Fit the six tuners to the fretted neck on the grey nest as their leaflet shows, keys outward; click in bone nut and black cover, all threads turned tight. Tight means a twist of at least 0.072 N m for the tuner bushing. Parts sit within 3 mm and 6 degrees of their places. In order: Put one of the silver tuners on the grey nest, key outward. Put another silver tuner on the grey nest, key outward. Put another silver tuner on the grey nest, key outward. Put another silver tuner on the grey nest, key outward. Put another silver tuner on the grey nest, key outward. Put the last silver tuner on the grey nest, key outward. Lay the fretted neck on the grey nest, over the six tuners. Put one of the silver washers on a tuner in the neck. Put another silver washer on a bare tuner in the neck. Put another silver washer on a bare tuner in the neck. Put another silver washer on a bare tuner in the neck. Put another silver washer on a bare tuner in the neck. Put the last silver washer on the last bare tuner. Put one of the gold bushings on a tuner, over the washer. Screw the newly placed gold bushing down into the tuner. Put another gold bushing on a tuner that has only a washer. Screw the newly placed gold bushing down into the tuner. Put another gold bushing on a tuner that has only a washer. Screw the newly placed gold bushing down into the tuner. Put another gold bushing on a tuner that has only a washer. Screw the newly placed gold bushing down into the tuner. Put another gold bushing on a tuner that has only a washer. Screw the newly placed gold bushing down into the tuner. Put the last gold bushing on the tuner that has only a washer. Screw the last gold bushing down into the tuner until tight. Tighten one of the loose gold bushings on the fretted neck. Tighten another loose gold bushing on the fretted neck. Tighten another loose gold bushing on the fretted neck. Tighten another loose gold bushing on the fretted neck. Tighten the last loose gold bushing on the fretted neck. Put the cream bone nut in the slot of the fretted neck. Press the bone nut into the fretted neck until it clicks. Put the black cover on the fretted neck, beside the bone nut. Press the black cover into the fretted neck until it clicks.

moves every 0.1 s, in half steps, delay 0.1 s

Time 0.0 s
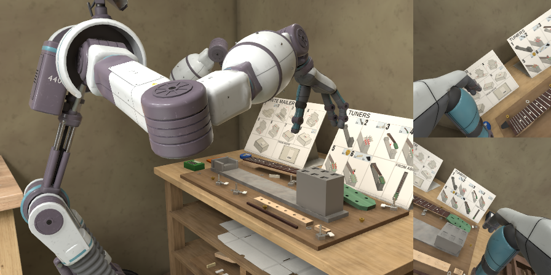C513 R574558540501600500590499544119t521486652i530630654m506630655e486532436 L538566708500600500410500456119t521514652i530370654m506370654e424573730

hold
B499498499
B496492497
B491485493
B487478490
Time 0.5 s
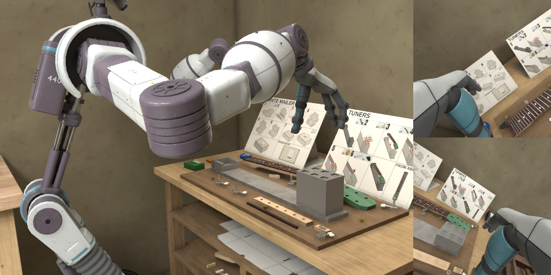C513 R574558538501600499590500543119t521486652i530630654m506630655e486532435 L539567706500600499410499457119t521514652i530370654m506370654e424573729

B484472488
B482468486
B481467485
B481468486
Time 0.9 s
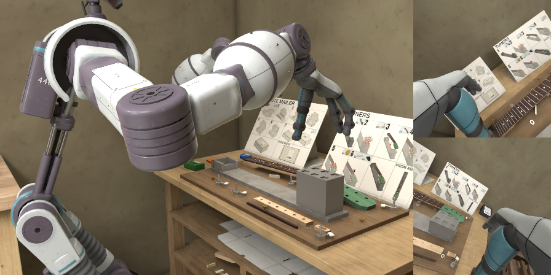C513 R571558516501600500592499540119t521486652i530630654m506630655e480532419 L542566686500600500408499460119t521514652i530370654m506370654e428573715

B483471487
B486475489
B489480491
B493487494
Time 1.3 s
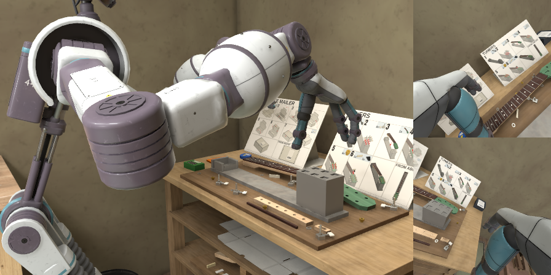C513 R567558495501600500593499536119t521486652i530630654m506630655e472532401 L545566666500600500407500464119t521514652i530370654m506370654e433573699

hold
hold
hold
hold
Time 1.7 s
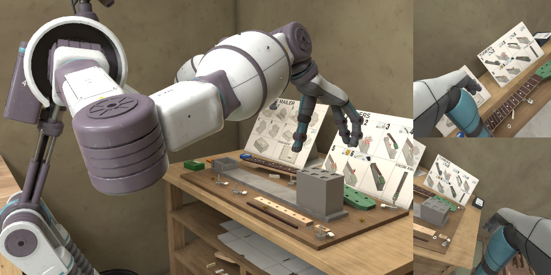C513 R566558492501600500593499536119t521486652i530630654m506630655e470532396 L546566663500600500407500464119t521514652i530370654m506370654e434573695

hold
hold
hold
hold
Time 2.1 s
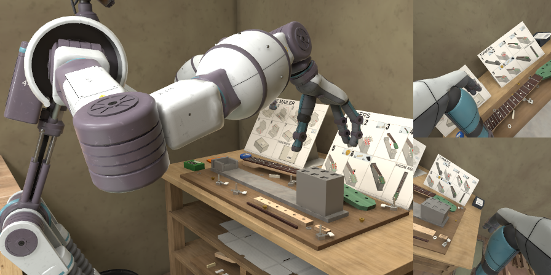C513 R566558492501600500593499536119t521486652i530630654m506630655e470532397 L546566663500600500407500464119t521514652i530370654m506370654e434573695

hold
hold
hold
Lm500501500
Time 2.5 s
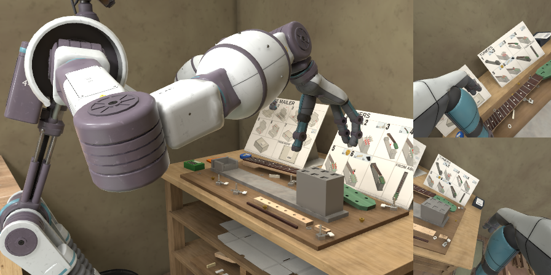C513 R566558492501600500593499536119t521486652i530630654m506630655e470532396 L546566663500600500407499464119t521514652i530370654m506370654e434573695

Li497500500m500518500
Li494500500m500549485
Li493500499m502565457
Lm503550444
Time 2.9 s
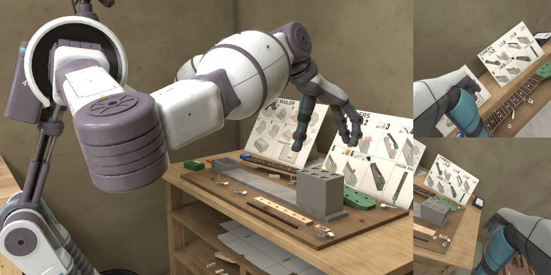C513 R566558492501600500593499536119t521486652i530630654m506630655e470532396 L546566663500600500407500464103t521514652i525371653m506409645e434573695

Lm503523459
Li499500500m501506482
Lm500501494
hold
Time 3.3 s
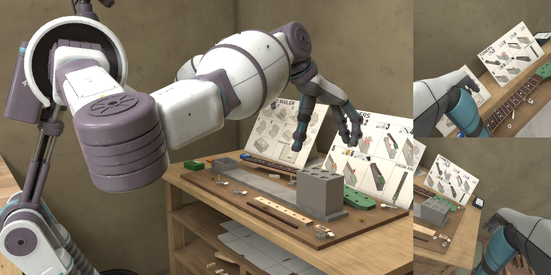C513 R566558492501600500593499536119t521486652i530630654m506630655e470532396 L546566663500600500407500464086t521514652i522370653m509446595e434573695

hold
Ri499500500m500495500
Ri496500500m500471496
Ri494500499m501438475
Ri493500499m502439452
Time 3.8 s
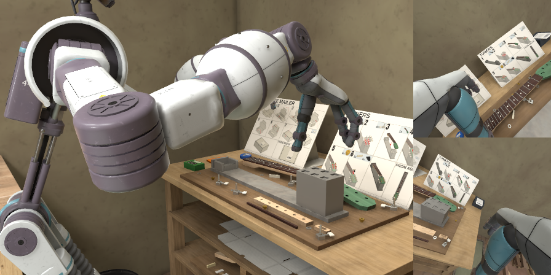C513 R566558492501600500593499536112t521486652i527629654m506608652e470532396 L546566663500600500407500464086t521514652i522371653m509445593e434573695

Rm502463450
Rm502487471
Rm501496490
Rm500498493
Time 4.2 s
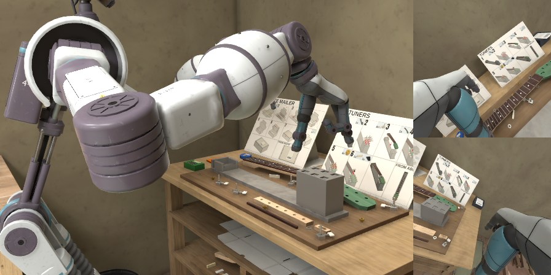C513 R566558492501600500593499536086t521486652i521629653m508556599e470532396 L546566663500600500407500464086t521514652i522371653m509445593e434573695

hold
hold
hold
L498500504
L495498508502502500500e491492511
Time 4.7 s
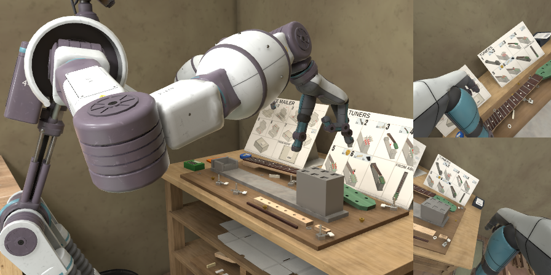C513 R566558492501600500593499536086t521486652i521629653m508555593e470532396 L546566663500600500407500464086t521514652i522371653m509445593e434573695

L493496511e486484517
L492494517502502500500e482480520
L490494521504504498500e478478524
L486496525504504498500e471474530
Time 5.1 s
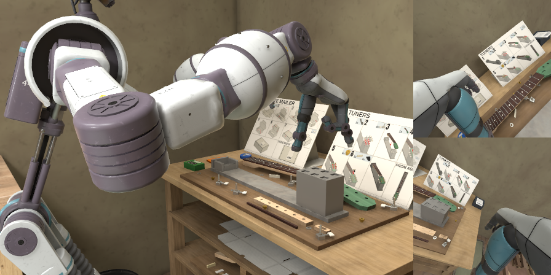C513 R566558492501600500593499536086t521486652i521629653m508555593e470532396 L544566665499600501406500466086t521514652i522371653m509445593e431570698

L484494527504504500500e469470531
L481490530504506500500e465464533
L477492534504506500500e457460536
L472494538504506500500e452456538
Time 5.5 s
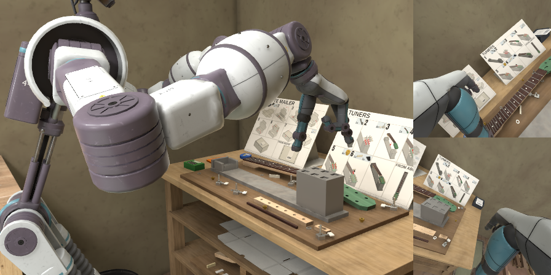C513 R566558492501600500593499536086t521486652i521629653m508555593e470532396 L541564671500600505405501469086t521514652i522371653m509445593e425564704

L470490541504504500500e448452537
L466490543504504500500e444450537
L464490545504504500500e438446537
L460492547502504502500e435444534
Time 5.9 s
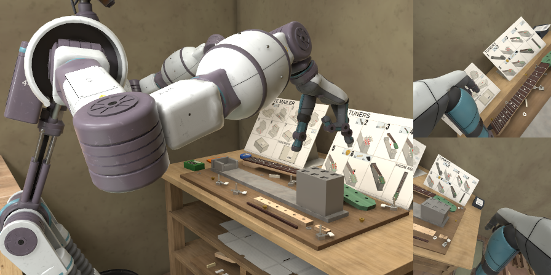C513 R566558492501600500593499536086t521486652i521629653m508555593e470532396 L535562680500600509404502472086t521514652i522371653m509445593e414554712

L455488548502504502500e431442530
L451492548e427442527
L447490547500502502500e424440523
L445490549e422442519
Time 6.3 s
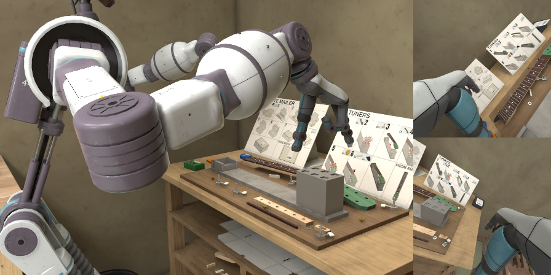C513 R566558492501600500593499536086t521486652i521629653m508555593e470532396 L526561690499599511403501475086t521514652i522371653m509445593e399542719

L443488549498500502500e420440515
L441492547e419442511
L440488545498498502500e421444505
L440488543496496502500e422448501
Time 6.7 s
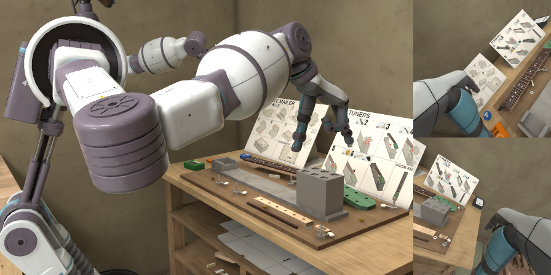C513 R566558492501600500593499536086t521486652i521629653m508555593e470532396 L513559701497599511403500475086t521514652i522371653m509445593e382529722

L440490541494496499500e420448497
L440490539494496499500e422452493
L441490535496496500500
L445488531496496500500
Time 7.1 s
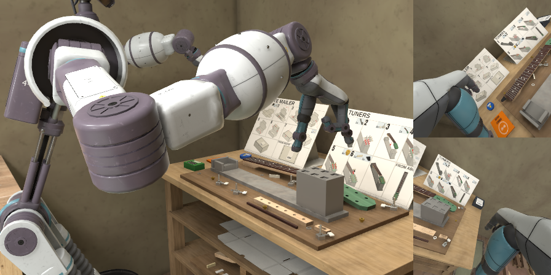C513 R566558492501600500593499536086t521486652i521629653m508555593e470532396 L500556709497600508404499473086t521514652i522371653m509445593e365518722

L447490527494494499500
L449490526494494497500
L454492524496494498500
L458492520496496498500
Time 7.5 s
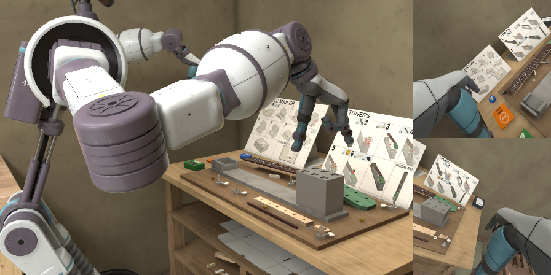C513 R566558492501600500593499536086t521486652i521629653m508555593e470532396 L489554715498600504405499469086t521514652i522371653m509445593e351511719

L462494517494496497500e457484486
L469494513496496498500e465486485
L473494512496496500500e471492489
L477496510498496500500e477492490
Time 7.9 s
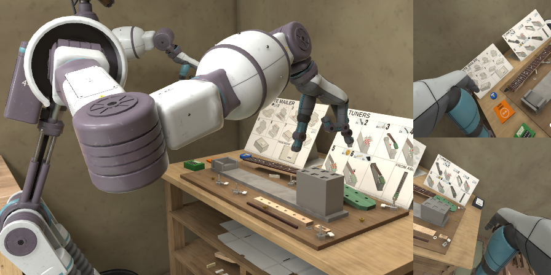C513 R566558492501600500593499536086t521486652i521629653m508555593e470532396 L481553719500600502406500466086t521514652i522371653m509445593e342506716

L487496507e485490493
L492504503e492498497
L498496500498500500500e496496498
Le498498500
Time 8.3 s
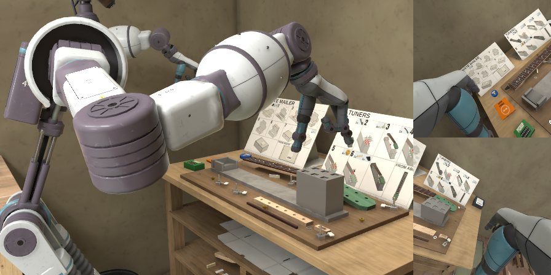C513 R566558492501600500593500536086t521486652i521629653m508555593e470532396 L478553720500600500406500465086t521514652i522371653m509445593e338505714

hold
hold
L498506500
hold
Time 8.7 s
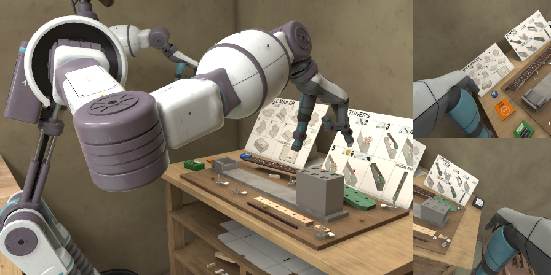C513 R566558492501600500593499536086t521486652i521629653m508555593e470532396 L478552720500600500406500465086t521514652i522371653m509445593e338504714

hold
R500502500
R502504502e500508500
R502506502502502502500e502510502
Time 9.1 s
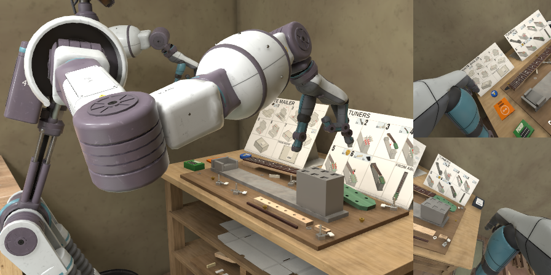C513 R566558492501600500593499536086t521486652i521629653m508555593e470532396 L478552720500600500406500465086t521514652i522371653m509445593e338504714

R504508502e506510505
R504510504502504502500e506512505
R503512506504504502500e504518504
R503512508e505516507
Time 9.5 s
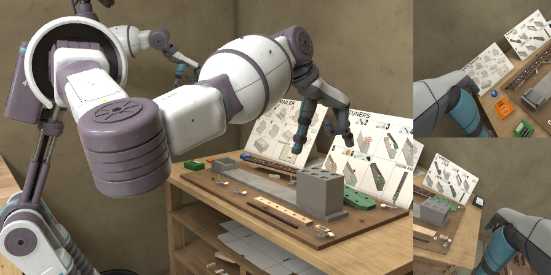C513 R567560493499600501594500534086t521486652i521629653m508555593e471534397 L478552720500600500406500465086t521514652i522371653m509445593e338504714

R505516509504502502500e505520507
R505516512506504503500e507522509
R505518514506504503500e509524511
R506518519504504502500e513526513
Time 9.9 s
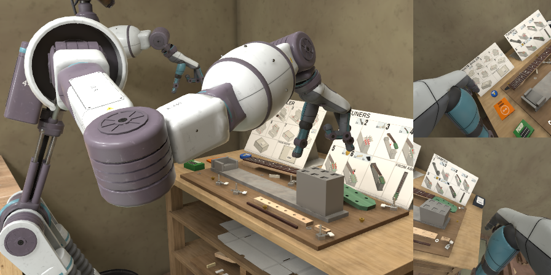C513 R568563495497600505595501531086t521486652i521629653m508555593e472538399 L478552720500600500406500465086t521514652i522371653m509445593e338504714

R508520523504504504500e517526516
R508520525506504505500e518526518
R507522529e518528518
R507522533506502503500e522528522
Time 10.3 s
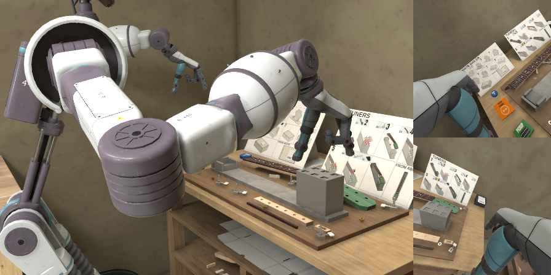C513 R569567500495600508596503529086t521486652i521629653m508555593e476543402 L478552720500600500406500465086t521514652i522371653m509445593e338504714

R509518537506502503500e524526522
R508518541506502505500e528524525
R508518545e531524529
R510516549504500502500e533520531
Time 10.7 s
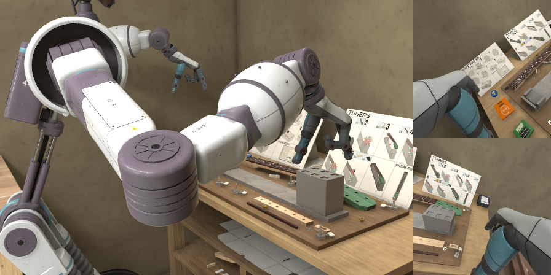C513 R571571508492599512596505528086t521486652i521629653m508555593e481549407 L478552720500600500406500465086t521514652i522371653m509445593e338505714

R509516553504500502500e535520531
R509512557504500502500e537516532
R507510559e539514534
R506506561502498500500e539510536
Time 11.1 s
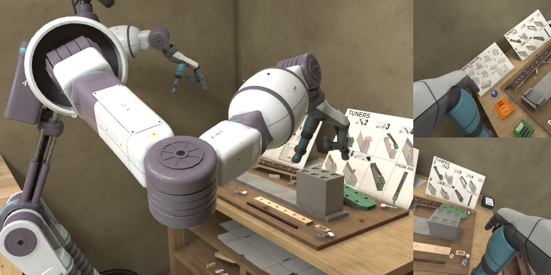C513 R573575520490598514596506528086t521486652i521629653m508555593e489553413 L478552720500600500406500465086t521514652i522371653m509445593e338505714

R504508563e541508538
R506504563500498500500e543502538
R504504563500498500500e543498538
R504498563500498500500e543496540
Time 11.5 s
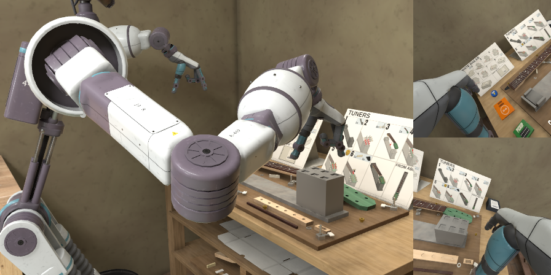C513 R574576533489598514595507529086t521486652i521629653m508555593e498555422 L478552720500600500406500465086t521514652i522371653m509445593e338505714

R502498562498496498500e543494540
R502496562498496498500e543490540
R503496558498496498500e541486538
R503492556496496496500e539482538
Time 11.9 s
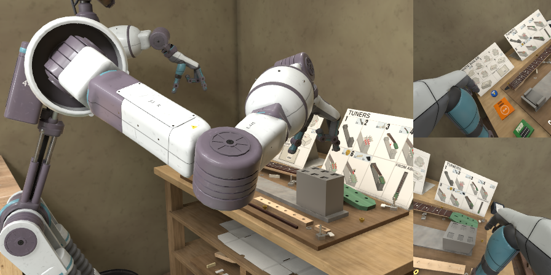C513 R575576546489599512595507531086t521486652i521629653m508555593e507554430 L478552720500600500406500465086t521514652i522371653m509445593e338505714

R501492552496498496500e537480537
R499490552496498496500e535480535
R500492548496498496500e533478535
R500490544494496495500e531476533
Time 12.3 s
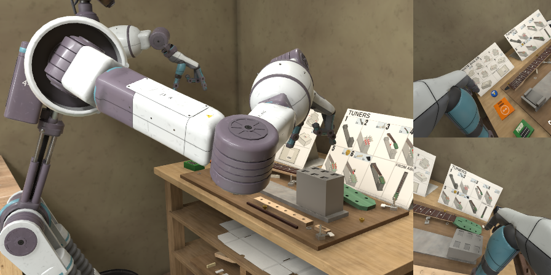C513 R575574557492599509594505533086t521486652i521629653m508555593e515550438 L478552720500600500406500465086t521514652i522371653m509445593e338504714

R500490540494498495500e529476531
R501492536496498496500e526478528
R501492532496498496500e524478524
R501490528496498496500e520476522
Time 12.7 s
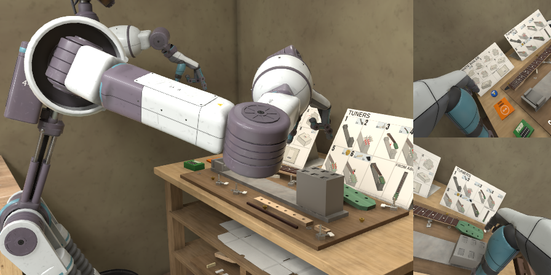C513 R576572566495600505594503534086t521486652i521629653m508555593e522545445 L478552720500600500406500465086t521514652i522371653m509445593e338504714

R502492526496498496500e518478522 L500500500
R502490522497498494500e516478520
R500496518496500496500e513484515
R501494514496500498500e511486513
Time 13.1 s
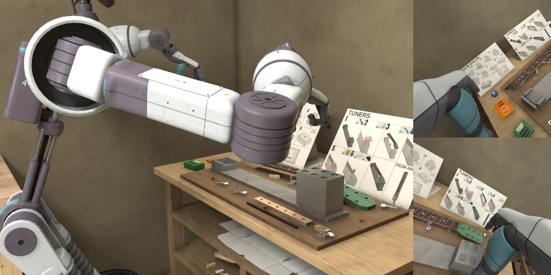C513 R576571571498600502594501535086t521486652i521629653m508555593e526540450 L478552720500600500406500465086t521514652i522371653m509445593e338504714

R501494512498500498500e509486511
R499496510498500498500e507492507
Re504494504
hold
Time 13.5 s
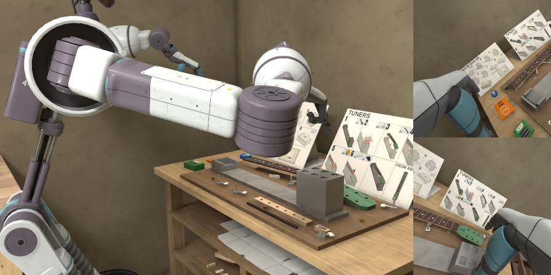C513 R576570573500600500594500535086t521486652i521629653m508555593e528537452 L478552720500600500406500465086t521514652i522371653m509445593e338504714

hold
R500502500
hold
hold
hold
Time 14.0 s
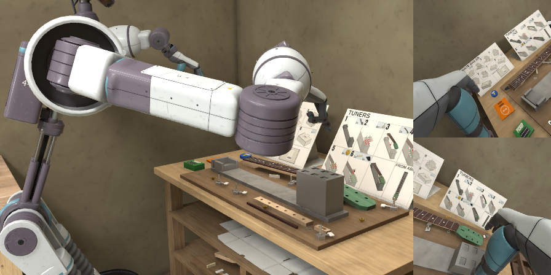C513 R576570573500600500594500535086t521486652i521629653m508555593e528537453 L478552720500600500406500465086t521514652i522371653m509445593e338504714

R500508500e500522504 L500508500
R500528500e499568512 L500526500500500502500e502498498
R498550500498498502500e498612520 L502546500e504500496
R500558500e498626524 L502552500e503500494
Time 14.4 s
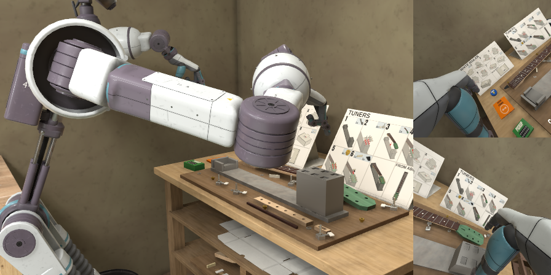C513 R576574573499600500594501535086t521486652i521629653m508555593e528543454 L477556720499600499407499464086t521514652i522371653m509445593e338504714

R502556502500500500500e496622526 L502550500e499498492
R500546500e498606524 L500546500e501500492
R498538502e500594524 L498540500e501500490
R500530500e500588524 L498534500e499500490
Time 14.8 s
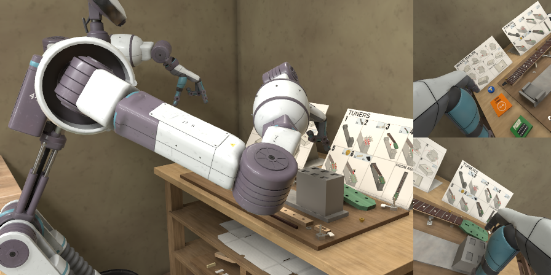C513 R576585573499600500593501536086t521486652i521629653m508555593e527569458 L478567720499600500406499465086t521514652i522371653m509445593e339505713

R500528502e499588528 L500530500e501496488
R502520500500500498500e501582532 L500520500500500498500e499492486
R500506502e499560530 L500506500e499484488
R500496500e498526520 Le499486494
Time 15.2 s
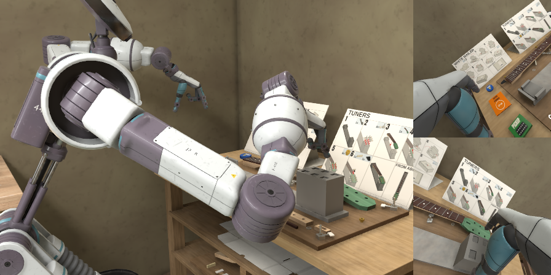C513 R576591573499600500593500536086t521486652i521629653m508555593e527588464 L478573720499600500406499465086t521514652i522371653m509445593e339504710

hold
hold
hold
R500502500
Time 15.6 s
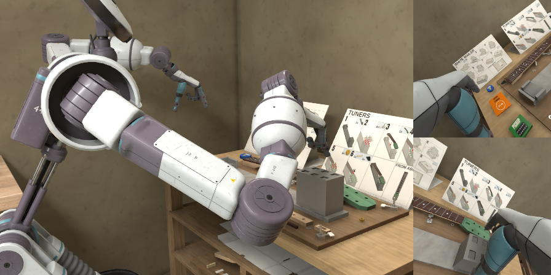C513 R576590573500600500593500536086t521486652i521629653m508555593e526591466 L478572720500600500406500465086t521514652i522371653m509445593e339502709

hold
hold
hold
hold
hold
hold
hold
hold
L500500500
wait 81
R502488500t500503501i500490502 L500490500t500497501i500510502
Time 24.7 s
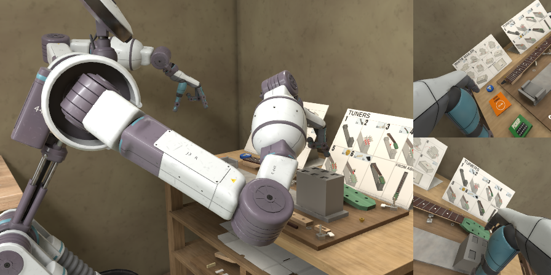C513 R576590573500600500593500536086t521486652i521629653m508555593e526591466 L478572720500600500406500465086t521514652i522371653m509445593e339502709

R506478499t500507501i500486502 L500478500t500493502i500513502
R518482498t500509501i500486501 L500468500t500491501i500514501
R531494495500502498500t500510500i500489500 L500464500t500489500i500511500
R545502492t500510500i500490500 L500460500t500490500i500510500
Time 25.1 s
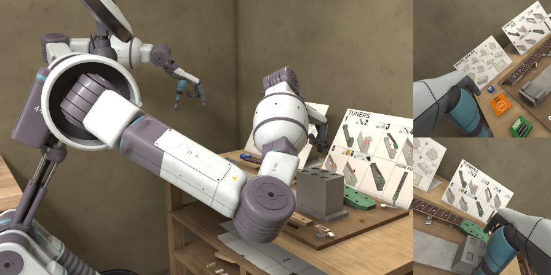C513 R578587573500600500593500536071t522493653i521615655m508555593e528589467 L478568720500600500407500464072t522507654i522384655m509445593e339502709

R553506489t500510500i500490500 L500456500t500490500i500510500
R559508489500500498500t500510500i500489500 L500456500t500490500i500505500
R563508490t500511500i500489500 L500462500t500489500i500505500
R565508488502502496500t500511500i501489500 L500468500500500500500t500501500i500501500
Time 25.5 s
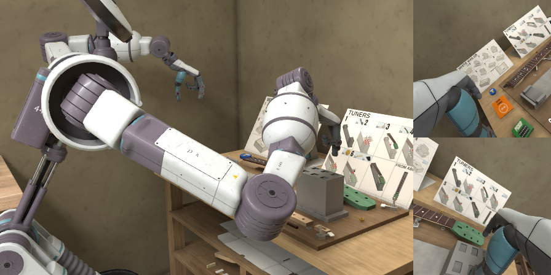C513 R589588571501600500594499535052t522506653i521602654m508555593e528588467 L478559720500600500407500464053t522494653i522396655m509445593e338501708

R565506488t500511500i501490500 L500472500t500496500i500509500m500500498
R565506488t500511500i501489500 L500478500t499500500i500501500m500501500
R565506490500500496500t500510500i501489500 L500486500t500496500
R565508490t500510500i501489500 L502492500t500496500m500500501
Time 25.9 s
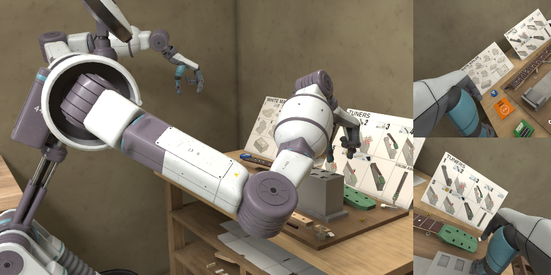C513 R603589568501600501594498534031t522520653i523588655m508554593e529587468 L478553720500600500407500464045t521489654i522402655m509446592e338501708

R563508490500502496500t500510500i500496500e508488505 Li500504500
R563506488t500510500i500496500 Lt500489499i501513499m500500497
R565506488502500496500t500510500i500497500 Lt500499500i500499500m500499500
R565508490502500496500t500504499i501493499m500500499 Li499494500m500500501
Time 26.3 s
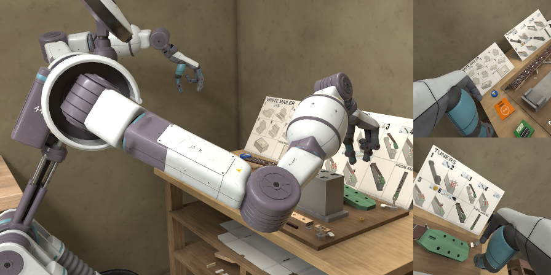C513 R617591566503600501594497534014t522532653i523579655m508554593e531584470 L478552720500600500407500464038t521483653i522405655m509446592e338501708

R563510488500502496500t500499500i500499500m501500500 Lt500504500
R563512490500502496500t500501500
R561518492t500503499i500498499
R557530491500500496500t501512497i502488497m500500497
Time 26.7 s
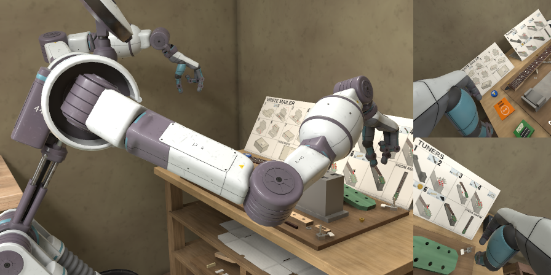C513 R631593563504600501594495533009t522536653i524576655m509554593e533583474 L478552720500600500407500464042t521484653i521400655m509446593e338501709

R551540491t500502500i500501500m499500500
R539550495500502496500t500502500i500501500m499500500
R526558498t500507498i500495498m500500497
R514564501t499497501i499503501m500500501
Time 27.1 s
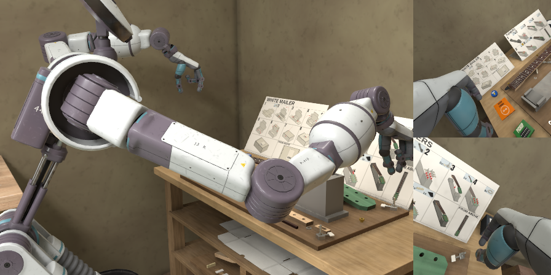C513 R642600562506600502594494533001t522542652i524573654m508554592e534584478 L478552720500600500407500464042t521485653i521400655m509446593e338501708

R506562501t500500501i500501500m500500501e488520495
R502552500t500494502i499507502m500500503
R502544500502500498500t500497501 L498500500
R502534500
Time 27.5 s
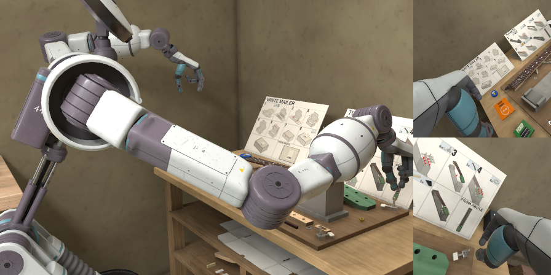C513 R644613562506600501594494532001t522543653i524573654m508554592e532588478 L478552720500600500407500465042t521485653i521400655m509446593e338501708

R502524500
hold
R500504502
hold
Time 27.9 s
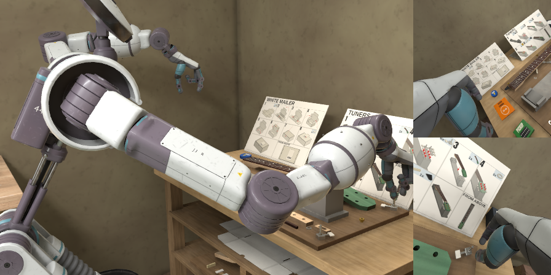C513 R644618562507600502594493532005t521540653i524576655m508554593e531590478 L478552720500600500407500464042t521485653i521400655m509446593e338501708

hold
R495510512
R492520521
R492522521
